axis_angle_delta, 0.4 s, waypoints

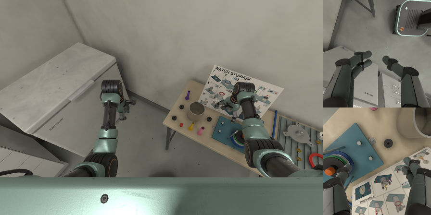R 540 -400 930, 0 0 -100, 87 49 0, 119, tips 0 -68 146, 12 68 147, -12 67 147. L 498 210 992, 0 0 -100, -100 1 0, 24, tips 0 21 145, 12 -20 146, -12 -20 147. Base. Head 0 57. Camera 124 -1 1654, 54 0 -84, 0 -100 0

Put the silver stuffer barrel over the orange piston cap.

right position: 5.7 15.5 0.6; rotation: -0.02 -0.01 -1.00 19.3; gripper: 11.9; thumb: 0.0 0.0 0.0; middle: 0.0 -0.1 0.0
left position: 0.0 0.1 0.0; rotation: -0.97 0.26 0.02 0.1; gripper: 2.4; thumb: 0.0 -0.1 0.0; index: 0.0 0.0 0.0; middle: 0.0 0.0 0.0
base: 0.0 0.0 0.0
